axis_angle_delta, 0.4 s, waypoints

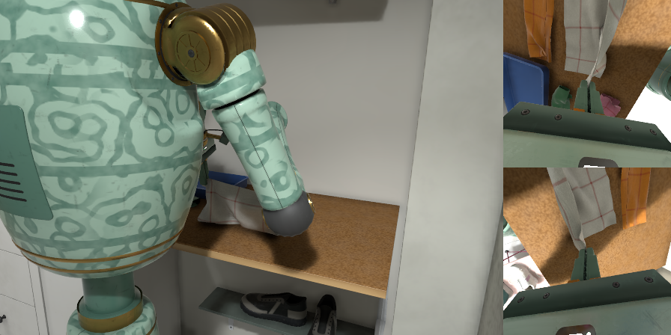R 413 -164 130, 29 3 -96, 95 8 29, 2. L 392 54 135, 29 2 -96, -95 -8 -29, 2. Base. Camera -430 -580 440, 84 48 -25, 50 -86 1

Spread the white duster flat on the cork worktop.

right position: -3.2 -0.2 -3.3; rotation: -0.08 1.00 0.01 4.0; gripper: 0.3
left position: -3.3 -0.2 -3.5; rotation: -0.07 1.00 0.01 3.9; gripper: 0.3
base: 0.0 0.0 0.0
